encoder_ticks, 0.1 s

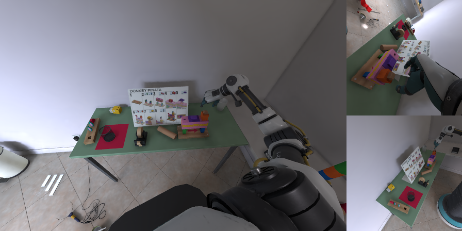R joints 17 62 92 88 -77 -72, 476 -472 280, 32 -14 -94, 37 93 -1, 38, tips 15 10 124, 15 83 125, 6 44 74, -10 39 65, -22 39 59. Torso joints 445. Base. Head -25 46. Camera 64 -40 769, 63 -29 -72, -42 -91 0
2244,2748,3099,3053,1173,1228,38,15,10,124,15,83,125,6,44,74,-10,39,65,-22,39,59,445,0,0,2048,1764,2571

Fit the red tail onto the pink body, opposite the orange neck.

2246,2746,3098,3050,1172,1228,38,14,10,124,15,83,125,6,44,74,-10,40,66,-21,39,59,445,1,1,2051,1765,2572
